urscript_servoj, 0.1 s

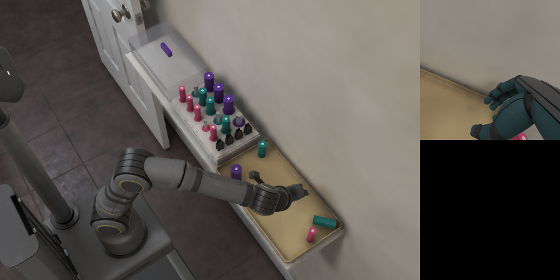R joints 36 17 -5 95 42 46 -43, 490 -229 117, 8 28 -96, 96 -27 0, 36, tips 13 15 105, 18 63 105, 3 63 105. Torso joints 478. Base. Camera 12 -651 1347, 28 48 -83, 83 -56 -4
servoj([0.6315, 0.2928, -0.0850, 1.6666, 0.7354, 0.7960, -0.7560])
rq_move(142)
set_thumb([0.013, 0.015, 0.105])
set_index([0.018, 0.063, 0.105])
set_middle([0.003, 0.063, 0.105])
set_torso([0.478])
set_base([0.000, 0.000, 0.0000])

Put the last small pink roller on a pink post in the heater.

servoj([0.6352, 0.4343, -0.1411, 1.4843, 0.6080, 0.7530, -0.7788])
rq_move(141)
set_base([0.000, 0.000, 0.0001])
